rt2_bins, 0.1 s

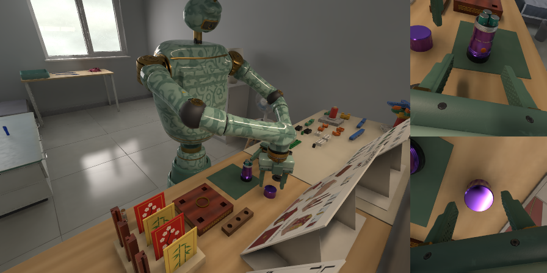R 558 -46 51, 0 1 -100, 78 63 0, 64. L 447 40 52, -5 -93 -36, -100 5 -1, 70. Base. Camera 824 -609 533, -67 59 -45, 66 76 1

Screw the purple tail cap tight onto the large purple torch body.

0 128 128 123 128 128 128 107 128 128 128 128 128 128 93 128 128 128
